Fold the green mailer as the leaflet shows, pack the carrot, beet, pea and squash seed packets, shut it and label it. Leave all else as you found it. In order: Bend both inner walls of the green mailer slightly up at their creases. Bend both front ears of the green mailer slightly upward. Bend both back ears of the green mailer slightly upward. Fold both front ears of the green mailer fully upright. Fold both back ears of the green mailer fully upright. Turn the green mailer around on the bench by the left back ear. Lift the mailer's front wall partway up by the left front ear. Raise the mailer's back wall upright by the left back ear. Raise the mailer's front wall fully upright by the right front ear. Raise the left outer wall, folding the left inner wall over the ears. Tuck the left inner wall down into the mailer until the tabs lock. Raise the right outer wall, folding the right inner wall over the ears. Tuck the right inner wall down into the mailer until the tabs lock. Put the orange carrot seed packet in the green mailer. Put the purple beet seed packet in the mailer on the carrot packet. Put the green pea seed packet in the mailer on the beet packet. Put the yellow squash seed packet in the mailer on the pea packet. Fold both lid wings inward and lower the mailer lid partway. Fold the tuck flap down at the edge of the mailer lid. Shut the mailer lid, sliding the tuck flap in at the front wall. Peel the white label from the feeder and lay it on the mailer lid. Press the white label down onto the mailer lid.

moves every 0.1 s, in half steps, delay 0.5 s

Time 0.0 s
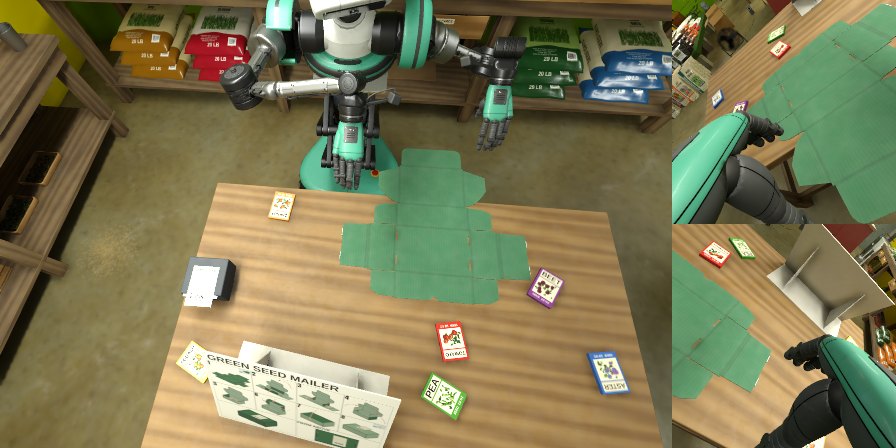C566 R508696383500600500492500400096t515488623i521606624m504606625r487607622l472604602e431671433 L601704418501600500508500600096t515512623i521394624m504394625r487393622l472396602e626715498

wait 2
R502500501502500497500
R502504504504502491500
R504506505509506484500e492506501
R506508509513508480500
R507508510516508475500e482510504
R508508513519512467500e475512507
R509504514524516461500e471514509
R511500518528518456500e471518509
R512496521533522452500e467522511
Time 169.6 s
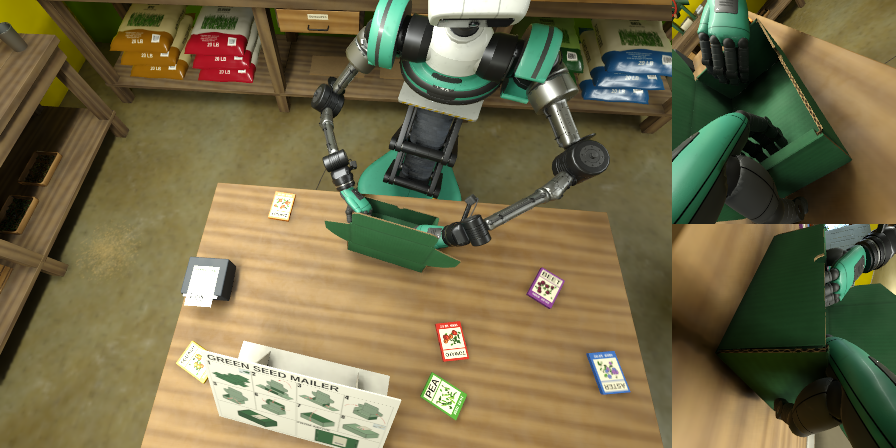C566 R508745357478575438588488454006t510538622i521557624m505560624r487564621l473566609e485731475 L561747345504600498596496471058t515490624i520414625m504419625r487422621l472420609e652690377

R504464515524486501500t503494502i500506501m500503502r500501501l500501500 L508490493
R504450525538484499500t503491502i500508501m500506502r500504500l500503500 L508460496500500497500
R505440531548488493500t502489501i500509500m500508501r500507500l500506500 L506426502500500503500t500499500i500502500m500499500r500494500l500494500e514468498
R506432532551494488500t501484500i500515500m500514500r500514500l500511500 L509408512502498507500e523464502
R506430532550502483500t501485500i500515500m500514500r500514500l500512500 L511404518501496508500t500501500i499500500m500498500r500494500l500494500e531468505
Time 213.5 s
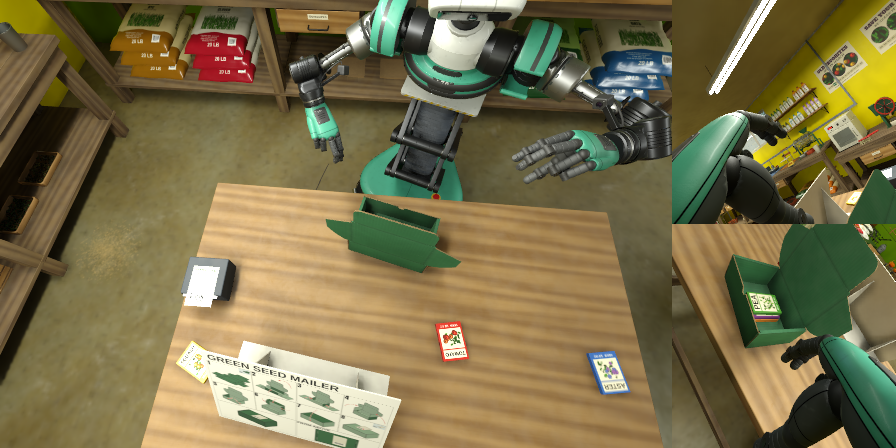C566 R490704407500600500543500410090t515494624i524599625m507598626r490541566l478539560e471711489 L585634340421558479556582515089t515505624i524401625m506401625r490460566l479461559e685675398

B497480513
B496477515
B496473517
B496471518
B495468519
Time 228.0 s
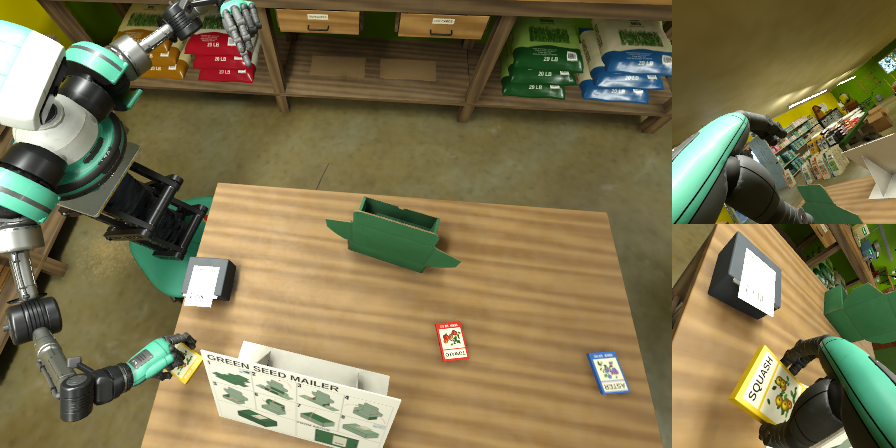C566 R397720261524596486550500586065t515508625i523589625m506588625r490543556l478542551e310705283 L445634421532558425477582553089t515505624i524401625m506401625r490460566l479461559e373675511

B491523478
B489530471
B486536464
B484542458
B483547454
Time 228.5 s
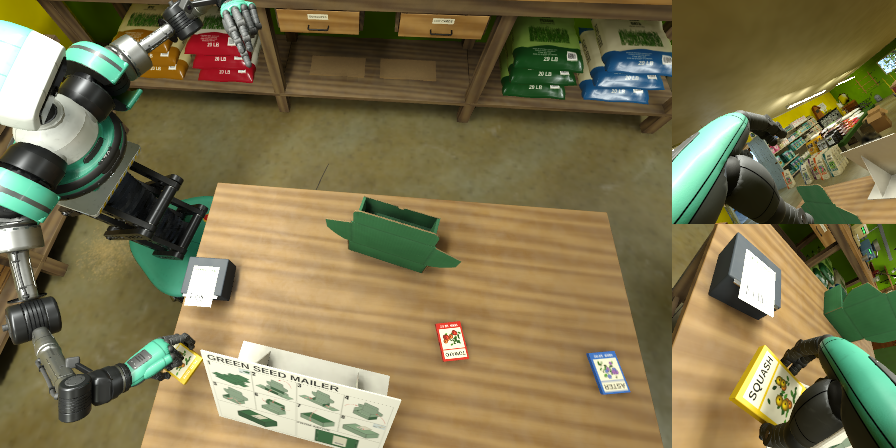C566 R396721261524596486551500586065t515508624i523589625m506588625r490543556l478542551e309705284 L445634420532558425478582553089t515505624i524401625m506401625r490460566l479461559e373675512

B482550450
B481552448
B481553448
B481553448
B482551449
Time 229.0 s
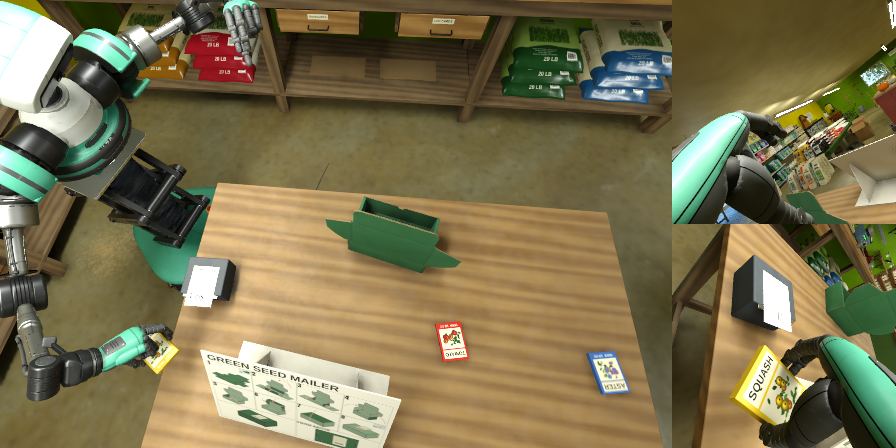C566 R378721269522596484560500580065t515508624i523589625m506588625r490543556l478542551e294705301 L445634421523558422484582555089t515505624i524401625m506401625r490460566l479461559e384675520

B483548452
B484543457
B485538462
B488532468
B490526474
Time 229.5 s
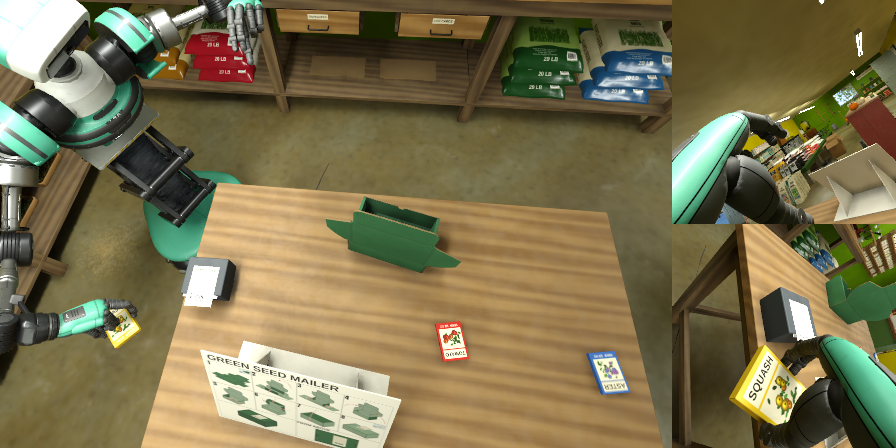C566 R347720287518596479576500565065t515508624i523589625m506588625r490543556l478542551e271705338 L444634422506558418496582557089t515505624i524401625m506401625r490460566l479461559e408675532

B493518482
B496510490
hold
B500503498
B502507496
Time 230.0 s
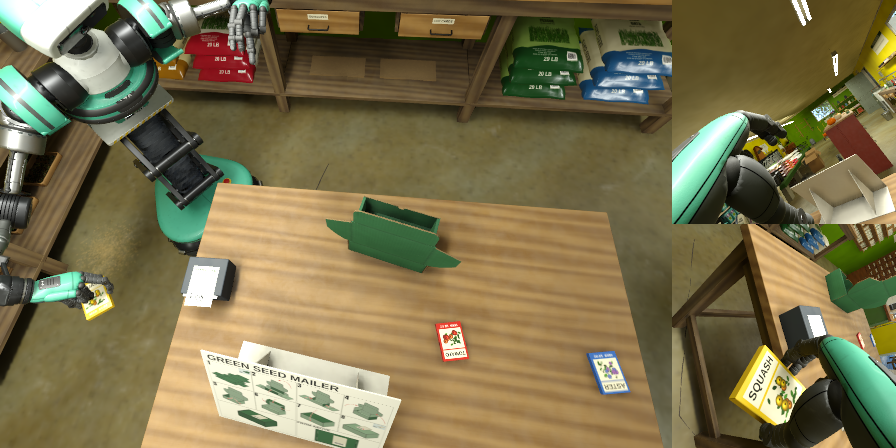C566 R330720302515596477584500555065t515508624i523589625m506588625r490543556l478542551e263705359 L444634422495557418503582557089t515505624i524401625m506401625r490460566l479461559e421675536

B503512493
B504517491
B504521489
B506525487
B507528484
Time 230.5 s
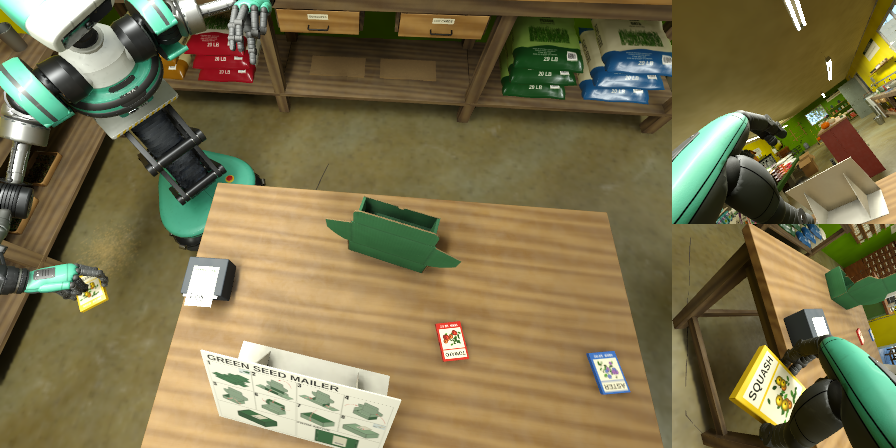C566 R326721305514596477586500552065t515508624i523589625m506588625r490543556l478542551e261705366 L444634422492558419506582557089t515505624i524401625m506401625r490460566l479461559e425675536

B508532482
B508535479
B510539478
B511543476
B512547474
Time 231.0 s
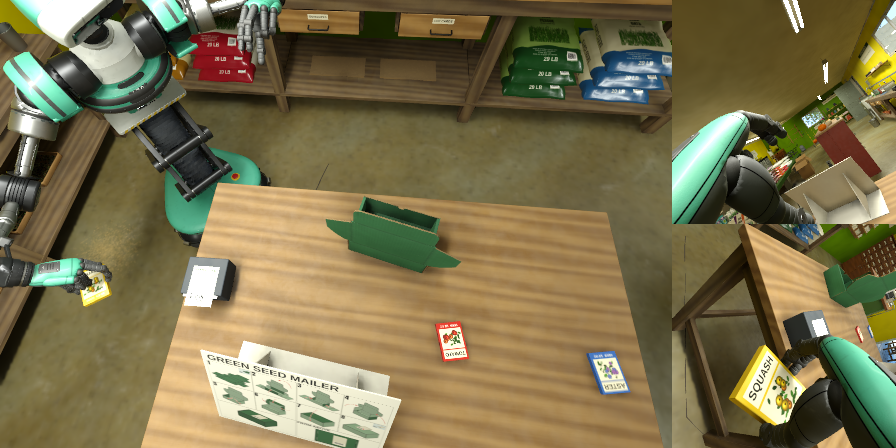C566 R328720310514596476587500549065t515508624i523589625m506588625r490543556l478542551e265705373 L451634422489558419508582557089t515505624i524401625m506401625r490460566l479461559e435675537

B512550471
B513553470
B514556468
B515558467
B516561465
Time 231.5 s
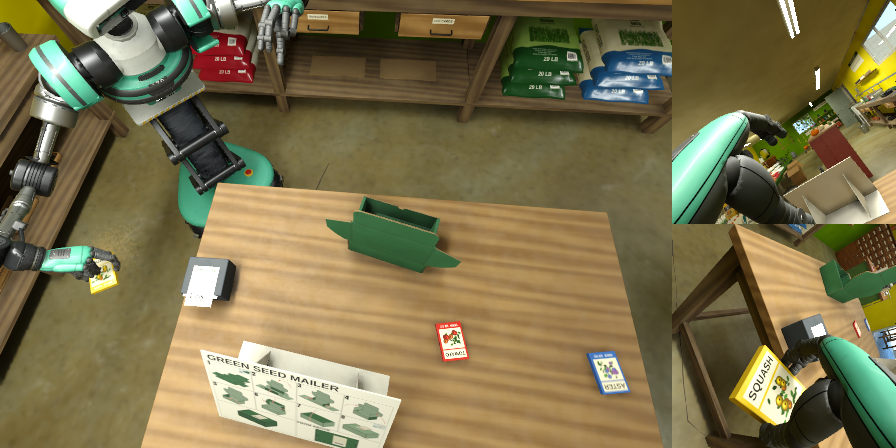C566 R333720320512596475591500541065t515508624i523589625m506588625r490543556l478542551e277705389 L464634421482558420513582556089t515505624i524401625m506401625r490460566l479461559e462675537

B517563464
B517566462
B518568462
B518569461
B519570460
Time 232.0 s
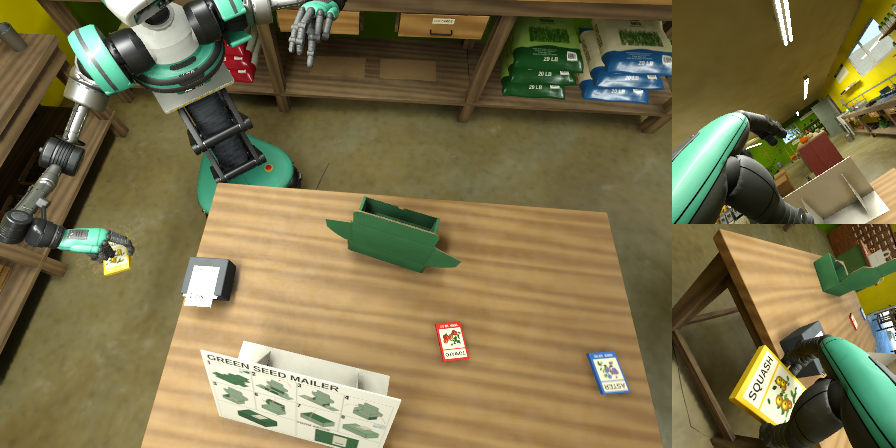C566 R339720331509596474595500531065t515508624i523589625m506588625r490543556l478542551e289705405 L481634418474558422518582555089t515505624i524401625m506401625r490460566l479461559e487675534

B519572459
B520574458
B520574457
B520575457
B520575458
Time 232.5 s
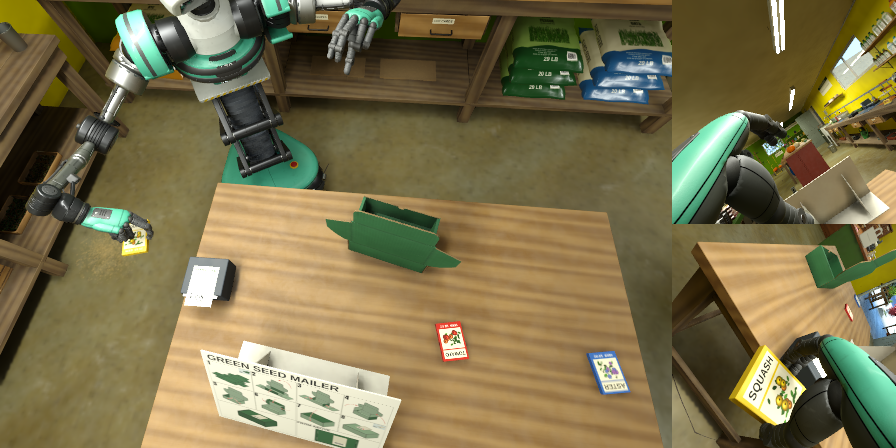C566 R350720345505596473598500518065t515508624i523589625m506588625r490543556l478542551e311705424 L502634411464558427526582551089t515505624i524401625m506401625r490460566l479461559e525675525

B520575457
B520575457
B520575457
B520574458
B519573458
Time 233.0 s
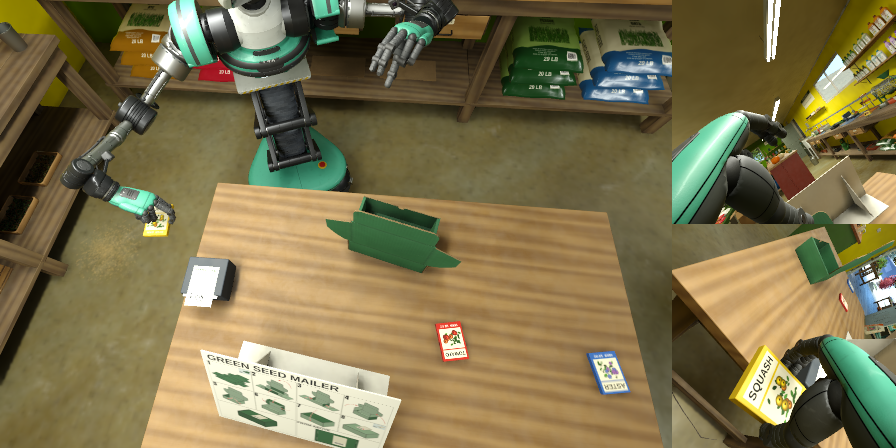C566 R364720358501596472600500502065t515508624i523589625m506588625r490543556l478542551e337705443 L525634400453558433533582547089t515505624i524401625m506401625r490460566l479461559e565675509

B519573459
B519571460
B519570460
B518568461
B517566462
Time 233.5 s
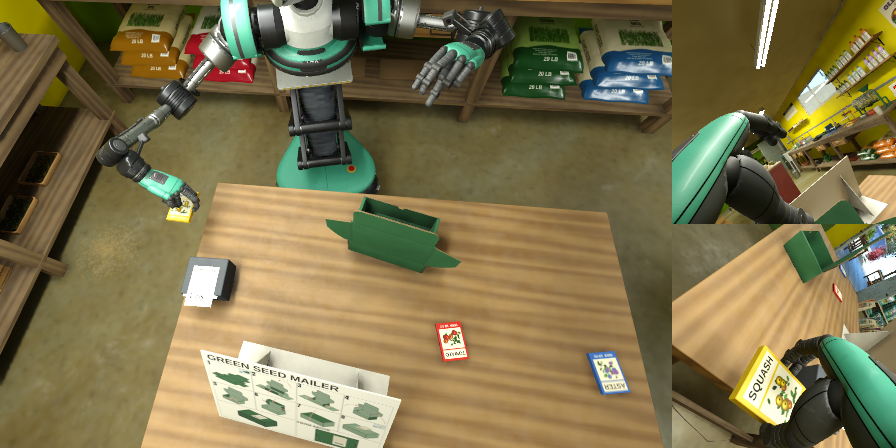C566 R380720369496596473599500486065t515508624i523589625m506588625r490543556l478542551e368705457 L546634385443557442540582541089t515505624i524401625m506401625r490460566l479461559e602675487

B516564464
B516562465
B515559466
B515556468
B514554470
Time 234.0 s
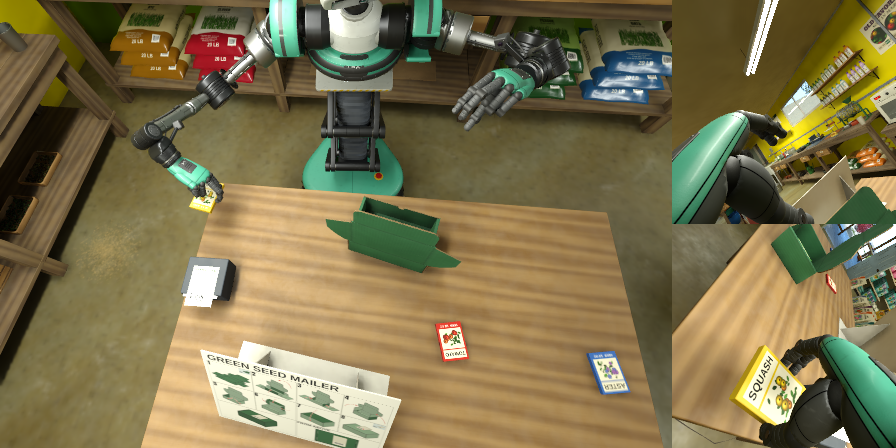C566 R397720377492596474596500472065t515508624i523589625m506588625r490543556l478542551e398705466 L563634369435558451546582535089t515505624i524401625m506401625r490460566l479461559e634675460

B513551471
B511547473
B511544475
B510540477
B509537479
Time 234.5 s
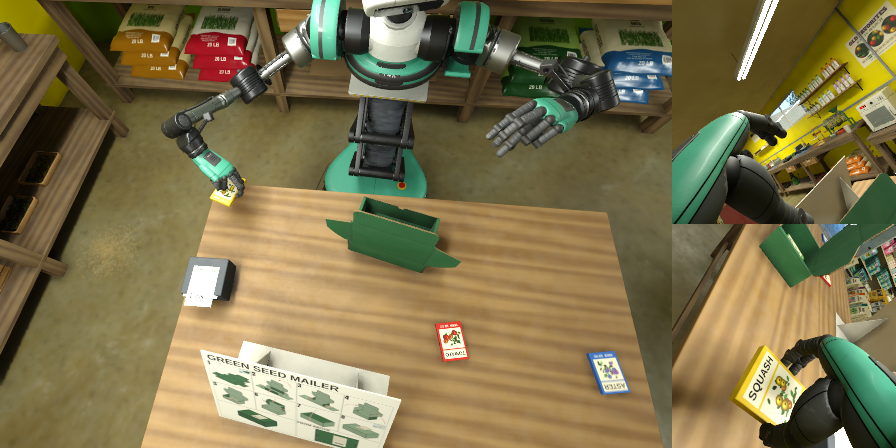C566 R413720382489596475591500460065t515508624i523589625m506588625r490543556l478542551e424705471 L576634352429557460550582528089t515505624i524401625m506401625r490460566l479461559e658675434

B508533482
B507529484
B506525485
B505521487
B504517490
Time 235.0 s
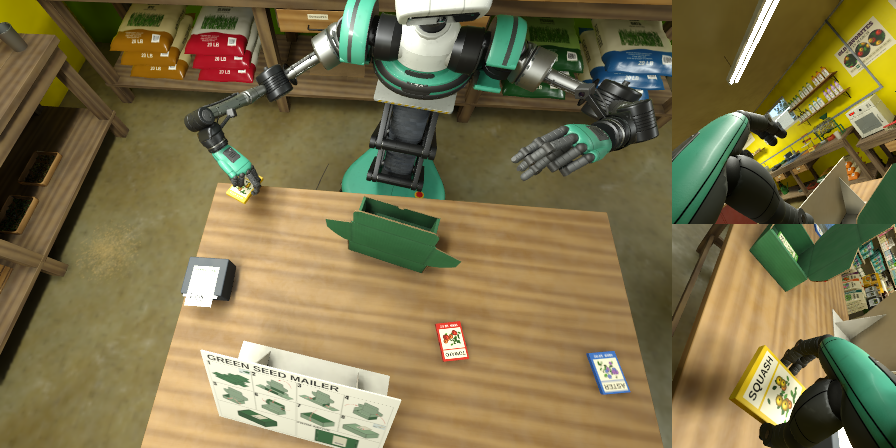C566 R425720385487596476587500451065t515508624i523589625m506588625r490543556l478542551e445705471 L585634339425557467553582523089t515505624i524401625m506401625r490460566l479461559e674675413

B503513493
B502509496
B501505498
hold
hold
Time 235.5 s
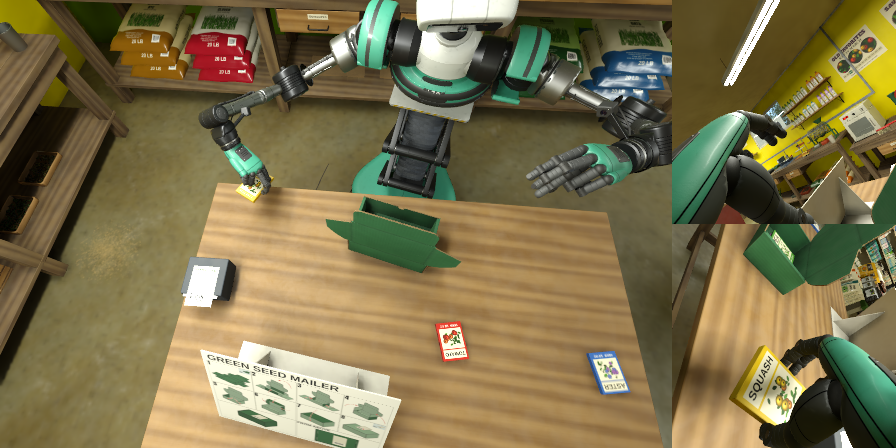C566 R432720386485596477584500446065t515508624i523589625m506588625r490543556l478542551e457705471 L589634331423557471554582520089t515505624i524401625m506401625r490460566l479461559e683675399

hold
hold
hold
R538500489500498500500 L502528504505494494500t500496500i500505500m500503500
R574500478500494500500 L503560510508488486500t500491500i500511500m500509500
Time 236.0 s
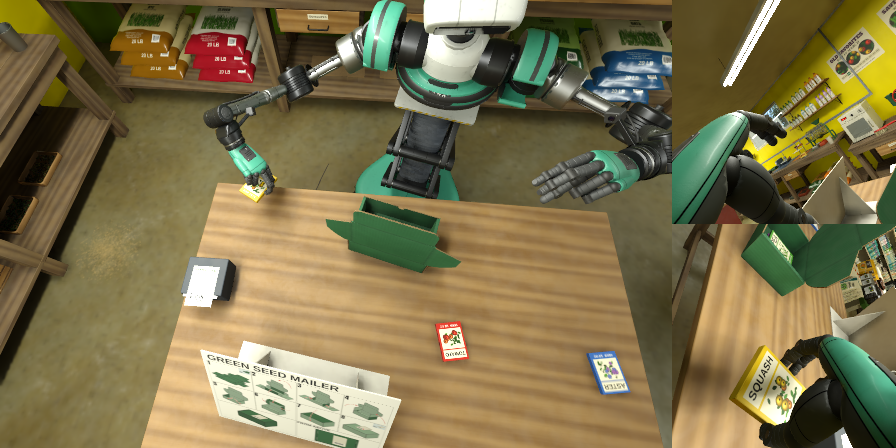C566 R434720386485596477583500445065t515508624i523589625m506588625r490543556l478542551e461705471 L590634328423558472554582519089t515505624i524401625m506401625r490460566l479461559e685675395

R594500470500494500500 L506584512510482483500t500488500i500514500m500512500
R601500468500494500500 L506596512513480480500t500488500i500513500m500512500
R604502467500492500500 L503602512514478478500t500488500i500513500m500512500
R607502467500492500500 L502602514515478476500t500489500i500506500m500511500
R607502467500492500500 L502602514515480476500t500496500i500505500m500505500
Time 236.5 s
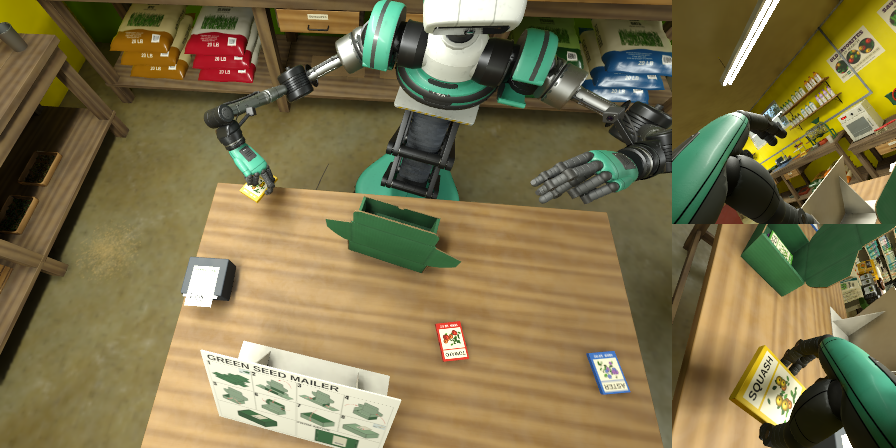C566 R439721384485596477584500445065t515508624i523589625m506588625r490543556l478542551e462707471 L590638329426561471556579523085t515503624i524404625m506403625r490460566l479461559e688675398

R605500466498492499500 L503602512514480478500t500497500m500504500
R605500466500492497500 L503604512514478478500t500501500i500501500m500501500
R607500467501492498500 L503600512514478478500t500495499i500502500m500504499r500499499l500500499
R608502465500494500500 L502590511513482480500t500501500i500499500m500501500r500499500l500500501
R608502465498494499500 L502574507510486483500t500496499i500502500m500503499l500500499
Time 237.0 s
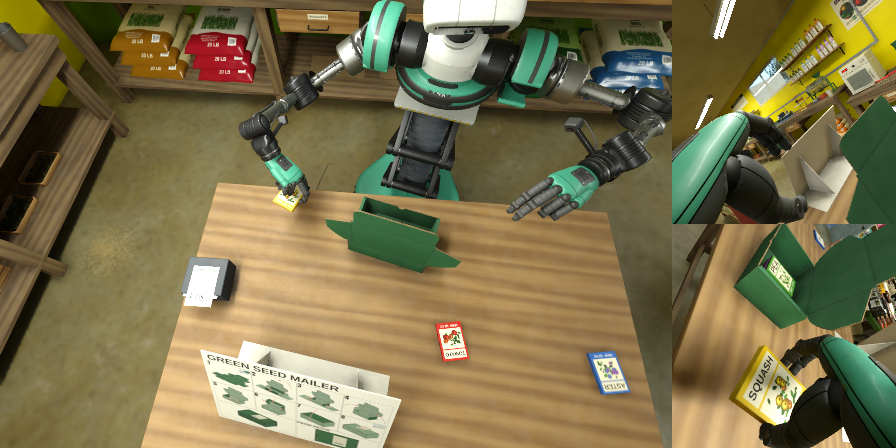C566 R466721376486596476587501451065t515508624i523589625m506588625r490543556l478542551e466713466 L592665332445577467564564543049t515485624i524421625m506421626r490460566l479461559e694674407

R605500466498492499500 L502542504506490489500t500500501i500501500m500499500r500500501l500500501
R605500466500492500500 L500514503t500499500i500501500
R607502467500492500500
R607502467498492499500
R605502466498494499500
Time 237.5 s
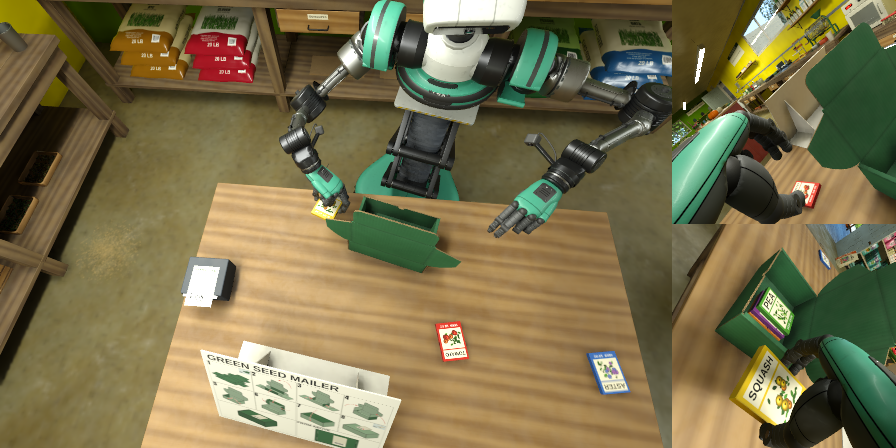C566 R492721368487596476590501456065t515508624i523589625m506588625r490543556l478542551e471716458 L593689334465588469564547560043t515483624i524423625m506425625r490460565l479461559e695675409

R599508467500494500500
R571534468500494500500
R537560470
R508568479
R498558489
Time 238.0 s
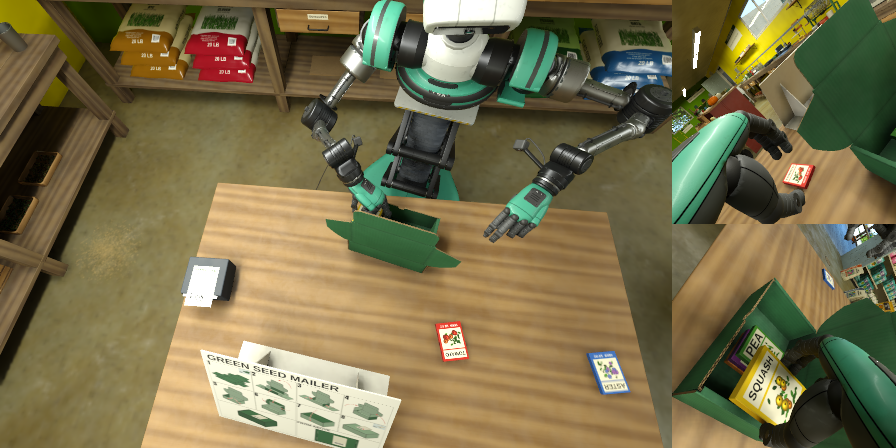C566 R520722359489596475593500463065t515508624i523589625m506588625r490543556l478542551e481718444 L594695335470591470564542564043t515482624i524424625m506424625r490460566l479461560e695675408

R496544495
R498530499
R499516502
hold
hold
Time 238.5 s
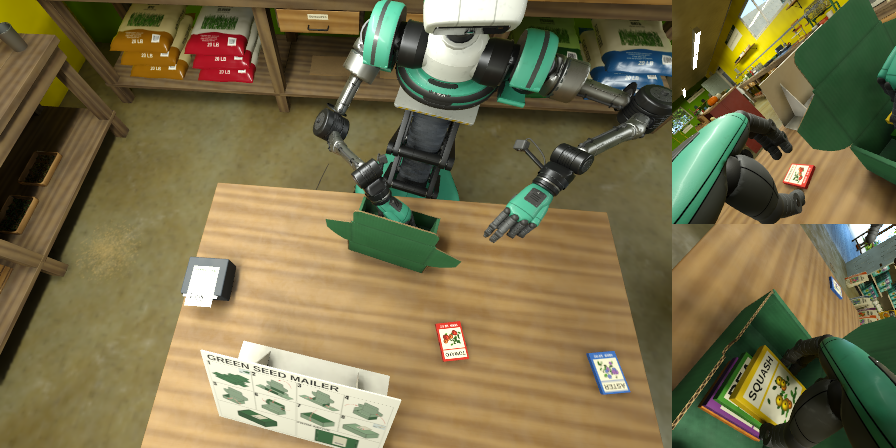C566 R536732351490596475594501466065t515508624i523589625m506588625r490543556l478542551e490720438 L594695335470591470564542564043t515482624i524424625m506424625r490460566l478461560e695675408

hold
R500504500t500505500i500499500m500496500
Rt499500500i500500501m500499500
Rt500499500i500501500m500501500
Rt500499500i500502500m500502500
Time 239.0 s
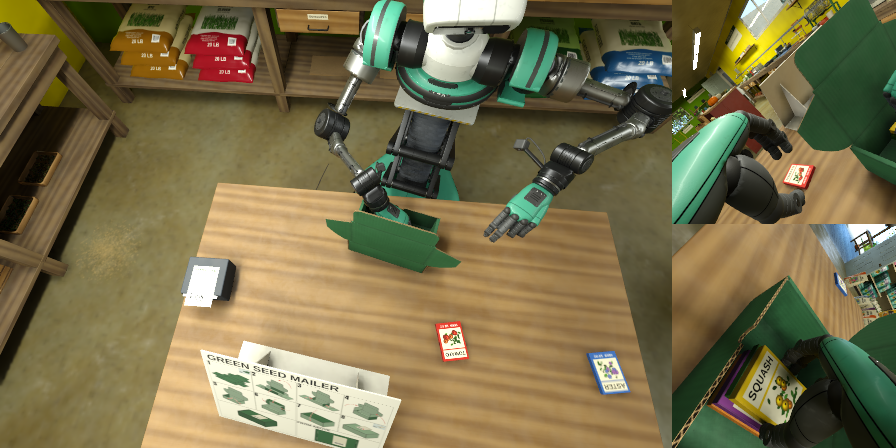C566 R536739350491596474594500466065t515508624i523589625m506588625r490543556l478542551e490723440 L594695335470591470564542564043t515482624i524424625m506424625r490460566l478461560e695675408

Rt500498500i500503500m500502500
Rt500498500i500504500m500503500
Rt500493500i501507500m500505500r500500503l501498502
Rt500494500i501506500r500499504l501498503
Ri501505500r500498507l501498506
Rm500499500
Ri500498500m500499500r500500504
Ri500496500r500500502l500500502
